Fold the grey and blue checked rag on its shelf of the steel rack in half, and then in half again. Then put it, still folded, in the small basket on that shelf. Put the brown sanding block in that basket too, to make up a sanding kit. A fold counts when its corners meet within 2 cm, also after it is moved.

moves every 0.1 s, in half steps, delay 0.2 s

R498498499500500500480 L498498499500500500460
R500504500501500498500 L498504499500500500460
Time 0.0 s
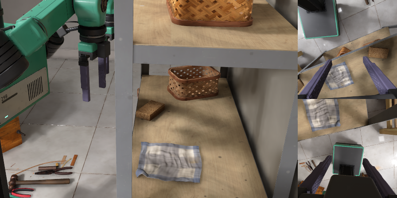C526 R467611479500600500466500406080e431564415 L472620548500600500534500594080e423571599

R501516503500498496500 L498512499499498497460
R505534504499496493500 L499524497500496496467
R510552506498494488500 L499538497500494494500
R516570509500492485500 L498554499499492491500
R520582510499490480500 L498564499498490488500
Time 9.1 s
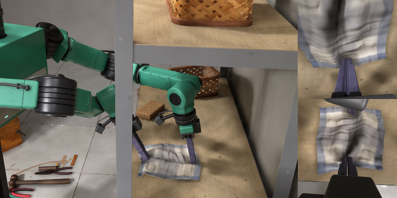C526 R502681507547588497493500400002e449597446 L540681505522597498506500600025e475622556

hold
L499498502
hold
L497500501
hold
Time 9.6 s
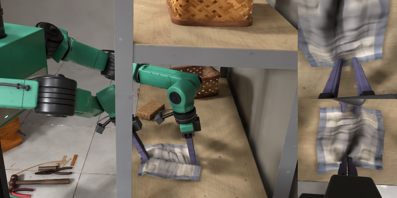C526 R502681507547588497493500400002e449597446 L540680506522598499504500600026e475622557

hold
L500498500
hold
hold
L500500500
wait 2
L500500500
L500504500
L500506500
L500504500
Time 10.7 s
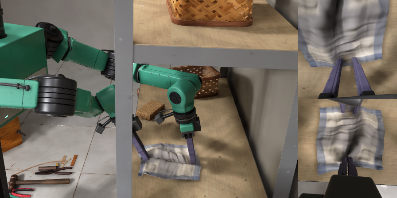C526 R502681507547588497493500400002e449597446 L540681507522598499504500600026e475622557

L500502500
L500502500
L500504500
hold
L500504500
hold
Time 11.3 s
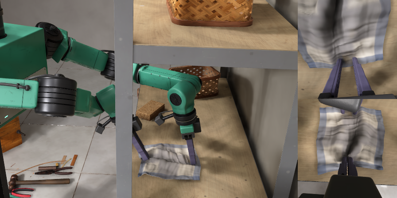C526 R502681507547588497493500400002e449597446 L540682507522598499504500600026e475622556

L500506500
hold
L500506500500500500495
hold
L500506500500500500495
hold
L498506499500500500495
hold
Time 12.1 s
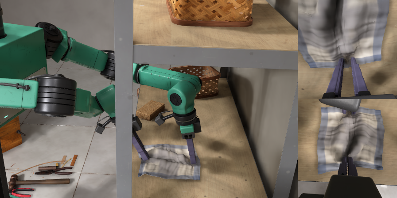C526 R502681507547588497493500400002e449597446 L541682507522597499504500600017e475622556

L500506500500500500496
hold
L500506500500500500497
hold
L497508501
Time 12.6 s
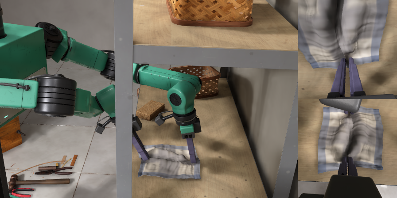C526 R502681507547588497493500400002e449597446 L541682506523597499504500600002e475622556

hold
L499508502502500501497
hold
hold
L497506501499500502505
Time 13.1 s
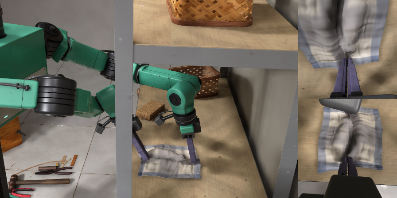C526 R502681507547588497493500400002e449597446 L541682506523597499504500600002e475622556

hold
L499508502
hold
hold
R497498503502500501500 L497498503503500497500
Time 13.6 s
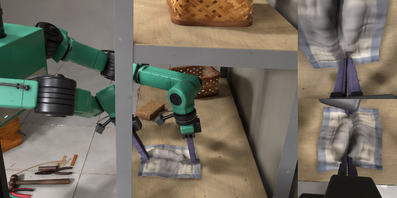C526 R502681507547588497493500400002e449597446 L541682506522597499504500600002e475622556

R494488504505500498500e500508485 L498488506506500496500
R495474507509500493500e498510473 L499472508509498493500
R496462511513498488500e499506471 L497458507511498489500
R498452516515498484500e498494473 L496450511514498486500
R500444522518498483500e499488476 L498446516517498485500
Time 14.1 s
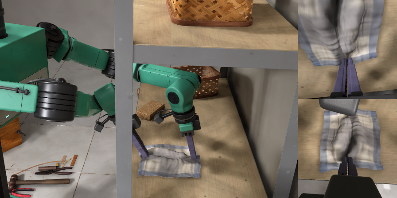C526 R502677508551586501493506400002e449598442 L541677508528596505503494600002e475620558

R499438523519498486500 L501440520517498485500
R500436528517496485500 L500438522516498487500
R500438528514496486500 L498440521515498491500
R498442525513496488500 L499448519512498492500
R499454519512498492500 L498462514507498492500
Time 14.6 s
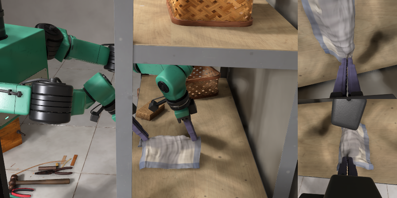C526 R502662513561578513496520402002e448595436 L541661513539590519500479598002e476615561

R498466514509498495500e499488493 L498476510506500496500
R498478510504498495500 Le503488499
hold
hold
L496498499
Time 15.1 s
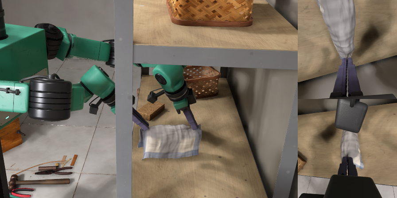C526 R502657516563576517497524403002e448593435 L541656515542588523499475597002e477612562

hold
hold
L496496499
L494496498
hold
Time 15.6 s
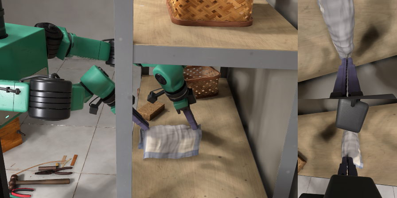C526 R502657516563575517497524403002e448593435 L541656515542588523499475597002e477612562

hold
hold
hold
hold
hold
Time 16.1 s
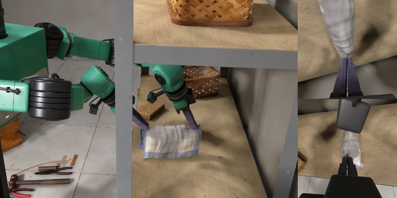C526 R502657516563575517497524403002e448593435 L541656515542588523499475597002e477612562

hold
hold
hold
hold
hold
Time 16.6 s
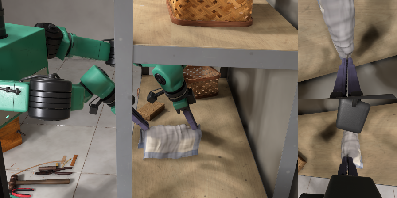C526 R502657516563575517497524403002e448593435 L541656515542588523499475597002e477612562

hold
hold
hold
hold
hold
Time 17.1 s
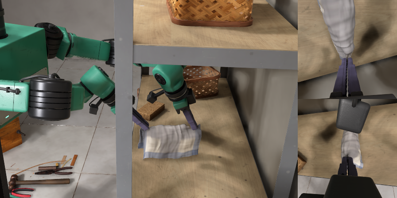C526 R502657516563575517497524403002e448593435 L541656515542588523499475597002e477612562

R493494501 L494498500
R486500497501498498500 L488498497497500501500
R479500494499498502500 L481498493497500503500
R474502490496498505500 L474498490496500505500
R468502487494496504500 L468498487494500509500
R465504486493496506500 L467498487494500509500
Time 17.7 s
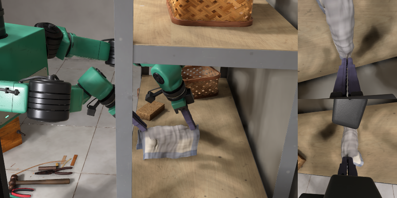C526 R499658515562576517498524403002e448593434 L538656514540589521499477597002e476613563

R465504486493498506500 L465498486494500509500
R464500488495500507500 L462500487493500506500
R461500489496500505500 L462498487494500504500
R461498489496500505500 L463498489496500505500
R461496489496502505500 L463498489496500505500
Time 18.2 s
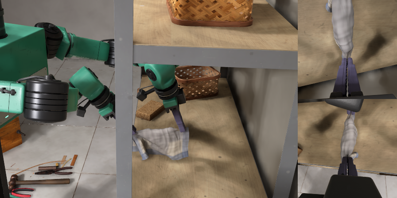C526 R490660511558580514499518402002e447592431 L529656511535592516501483599002e475614564

R460496492496502505500 L463496489496500505500
R462494493497500503500 L465496490496500505500
R466494493497500503500e499490497 L469498492497500503500
R474496494e499492504 L479498494497500501500
R482494497499500502500 L486496497
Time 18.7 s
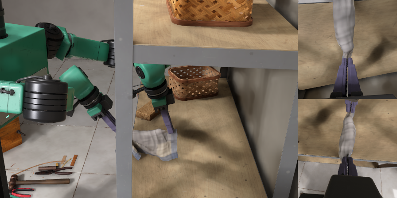C526 R482660508556582511498514401002e447591430 L520656508531594512501487599002e474615566

R489494500499500502500 L492496499
hold
hold
hold
hold
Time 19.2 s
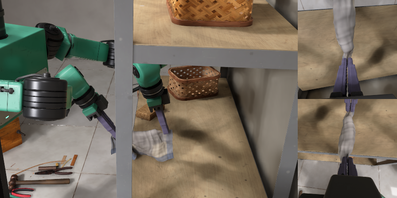C526 R479660508555583509497513401002e447590431 L518656507530595511502488599002e474615566

R491494501 L494498498
R487494501 L490498498
R485494500 L487498501
R482494501 L485496500
R482494501 L485496500
R482496501 L487498501
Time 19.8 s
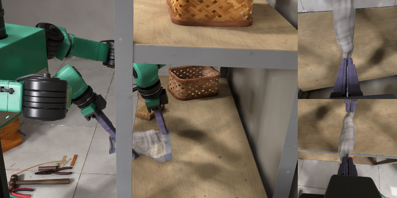C526 R477660508555583509497513401002e447591431 L515656507530595511502488599002e474615567

R483496500 L487498499
R483494500 L486496498e500494504
R484494502 L486496498e500490504
R487498501 L487498499e500492504
R487502499 L488500502
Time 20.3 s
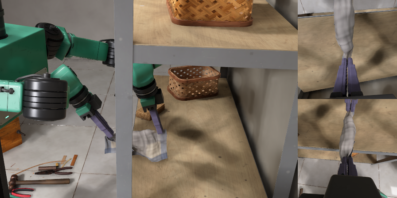C526 R474660508555583510497513401002e447590431 L512656507530595511502488599002e474614568

R487500499 L488500502
R489498500 L489498500
hold
hold
hold
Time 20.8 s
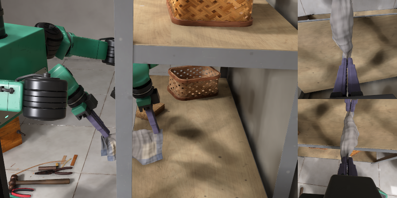C526 R471660508554583509497513401002e447591432 L510656508530595511501488599002e473613569

hold
hold
hold
L499498497
hold
hold
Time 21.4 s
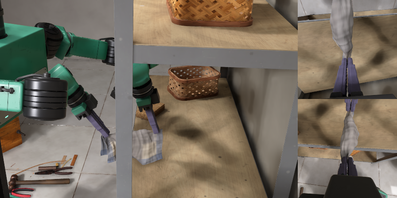C526 R471660508554583509497513401002e447591432 L510656508530595511502488599002e473613569

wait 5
R500494500 L502496501
R504488500 L506494502
R513478501501500498500 L512490503501500498500
R520472504503500497500 L520488504503500497500
R531474508504500495500 L531488508504500495500
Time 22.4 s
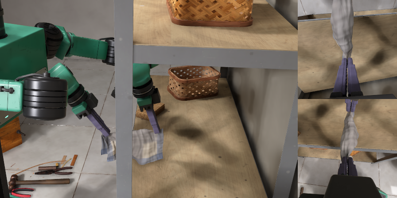C526 R472659508555583509497513401002e447590431 L511655508530595511502488599002e474613569

R543478511505500493500 L543488511505500493500
R557484514507502492500e500494504 L555492514507500492500
R565492515507502492500 L563496515508500490500
R565498515508500490500 L565498515508500490500
R563498515508500490500 L563498515506500490500
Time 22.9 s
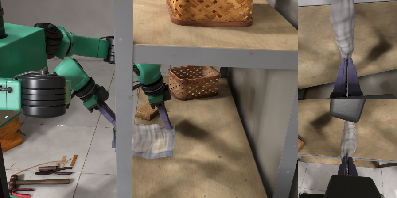C526 R485653511559580513497518402002e447589432 L523653511535592516501483598002e475611566

R555500514507500492500 L556500512506500490500
R546504510507500494500 L544502509506502491500
R530512499506500496500 L530510499504502495500
R520520489 L520520489503500497500
R510530474504500500500e496512479 L509530473504500500500
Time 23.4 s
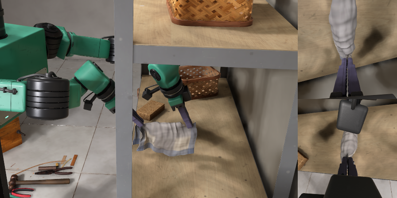C526 R500654515563575517498524403002e448593434 L538654514541589521500477597002e477610563

R504538463504498501500 L502538462504500501500
R499544454505498504500 L499542454503498503500
R496546451504500506500 L496546451504498506500
R495544453503500508500 L496544451503500508500
R497542454505500509500 L495540453503502508500
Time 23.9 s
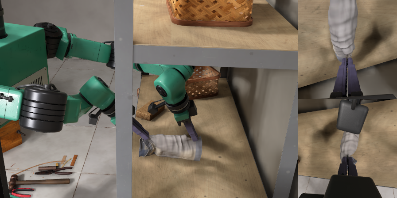C526 R502665506562576520498528404002e445598425 L541665506539589525499473596002e480613550

R496538455505500509500e482508465 L496536455503500508500
R496534457503500508500 L498532458501500507500
R498528462501500507500 L498526462501500507500
R498522469501500507500 L497522471502500505500
R497514480 L497514480
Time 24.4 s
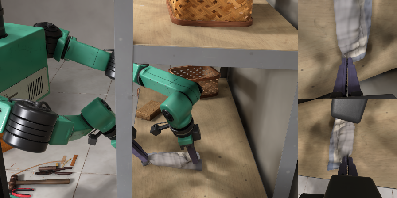C526 R502676494556580523496531405002e440601416 L540676493531591528501470595002e479614534

R498508488 L496508488499502502500
R498504495499500502500 L498502495
R499500497 L498498499500500500500
L497498501
hold
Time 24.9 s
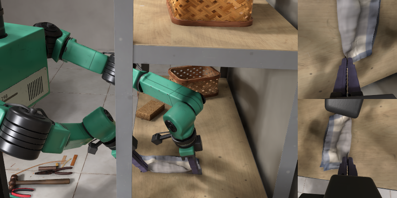C526 R502679490553581524495531405002e439601414 L540679489529591528503470595002e479614529

hold
hold
L499498502
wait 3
R499498504498500499500 L497498501498500499500
R498498506496500500500 L497498501496500500500
R498498510491500501500 L499498504493500501500
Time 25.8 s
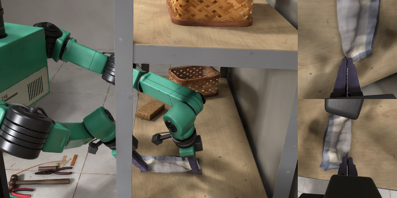C526 R502679490553581523495530405002e440601415 L540679489529591528502470595002e479614530

R499498513487500499500 L499498504491500501500
R500498515486500498500 L498498506491500501500
R498498514485500500500 L499496504492500499500
R498498510489500500500 L499498502494500500500
R498498506494500500500e510492519 L499500502496500500500
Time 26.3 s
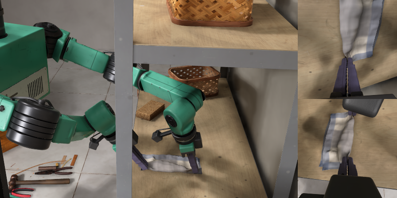C526 R502679493553584514495519402002e444600422 L540679490529593521502477597002e479616535

R499500504496500500500
hold
R498498499
hold
hold
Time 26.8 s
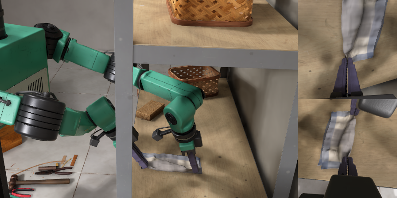C526 R502679494553584510495515401002e445598425 L540679490529594519503479598002e479616536

R497500501498500499500
R499502502496500500500
R499504504494500500500
R498504506491500501500
R497504507489500500500
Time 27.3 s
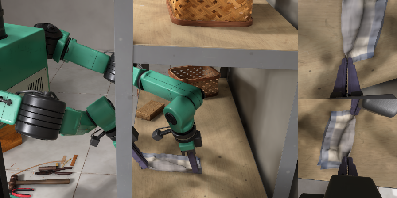C526 R502680495553584508495513401002e446599427 L540679490529594519503479598002e479616536

R499502508491500501500
R498502506494500500500
R499500504
hold
hold
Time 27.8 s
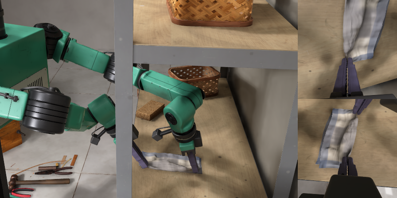C526 R502680496553585502495506400002e447599432 L540679490529594519503479598002e479616536

R497500501500500500520 L498498499498500499520
hold
L497498501500500500500
hold
hold
R499496497
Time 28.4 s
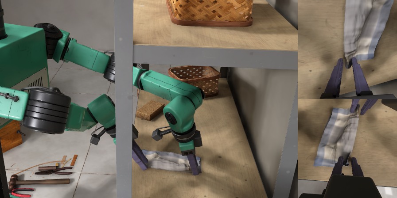C526 R502681496553585502495506400022e447599432 L540679490529594519503480598022e479617537

R498492499 L498494499
R496486500 L496488499
R490480498 L493482497
R484474498500498500500 L491474496498496499500
R482470497497496501540 L488468497497492501508
R479472494497494503540 L487470501494488500500
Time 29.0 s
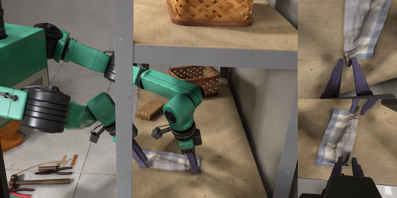C526 R501677496553585502495506400022e447596430 L540676490529594519502480598022e480615537

R480478492499490504540e494472483 L485476505489480500500
R481486488499486504540e492474482 L485484509487472501500
R482492486496484505519e491486479 L487488510486468503500
R482496486496482505500e490490477 L488490513486468503500
R482494486496482505500 L488490513486468503500
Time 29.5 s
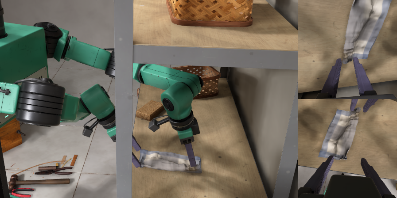C526 R495672494550586505505504400079e445591425 L536670491525596515484489598030e480615542

R481494488497484503500 L487490512485466505500
R483496489497486503500 L487492512485466505500
R487496490499488504500 L487496512488466504500
R490496492499490502500 L487500512488466504500
R492496493499492502500 L487502512487466506500
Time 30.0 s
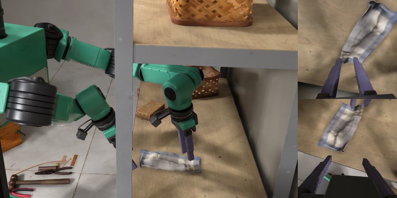C526 R491671491546588510520501402079e442587420 L533668494518598508454501589030e479617547

R491498494499494502500 L488502513489466506500
R491498494497494501500 L488504513489466506500
R491496494497494501500 L487504512489466506500
R493496495500494500500 L487504512489466506500
R493498495500494500500 L488502513490466509500
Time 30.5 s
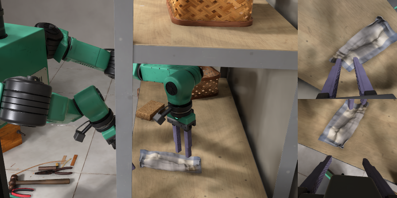C526 R489670489544589512527500404079e441586417 L530669498511599502427507568030e477619552

R493498495499492502500 L488502513490466509500
R491496494499492502500 L487504512493466508500
R491496494500494500500 L487504512493466508500
R491498494500494500500 L487502510492466510500
R493498495499494502500 L489502511492468510500
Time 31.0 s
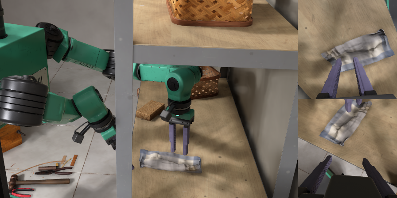C526 R488670488542590515533500406079e439585415 L527671501504600495409506540030e475621556

R495498496499496502500 L489502511494474509500
R494498498500496500500 L493500506496482505500
L495500502499490504500
L496500500
L498498499500498500500
